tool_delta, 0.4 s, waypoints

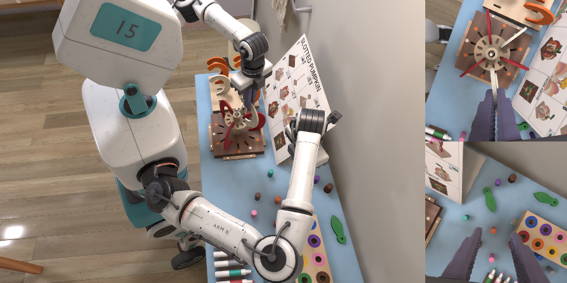R 221 834 383, 12 99 6, 41 0 -91, 47. L 79 842 622, 0 100 1, 80 0 60, 5. Base. Camera 1138, -5 87 49, 100 6 0

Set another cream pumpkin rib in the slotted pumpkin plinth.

R500499499500499500500 L492494592500499502495 B499500500
